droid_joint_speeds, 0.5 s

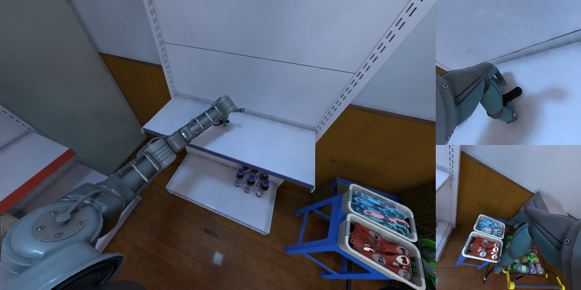R joints 66 51 -33 86 57 -89 16, 640 -401 1125, 0 0 -100, 100 0 0, 96, tips 15 -12 123, 21 106 124, 4 106 125, -13 107 122. L joints 49 35 -28 62 12 -80 59, 690 493 879, 1 2 -100, -58 -82 -2, 28, tips 16 -17 107, 16 -77 107, 6 -44 74, -10 -40 66. Torso joints 321. Base. Head 46 52. Camera 212 54 1479, 43 44 -79, 72 -70 0

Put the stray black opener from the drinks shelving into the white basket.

[0.00, 0.00, 0.00, 0.00, 0.00, 0.00, 0.00, 0.00, 0.000, 0.000, 0.000, 0.000, 0.000, 0.000, 0.000, 0.000, 0.000, 0.000, 0.000, 0.000, -0.03, -0.01, 0.00, -0.02, -0.01, 0.04, 0.02, 0.71, 0.000, 0.000, 0.000, 0.000, 0.000, 0.000, 0.000, 0.000, 0.000, 0.000, 0.000, 0.000, 0.000, 0.000, 0.000, 0.000, 0.00, 0.00]
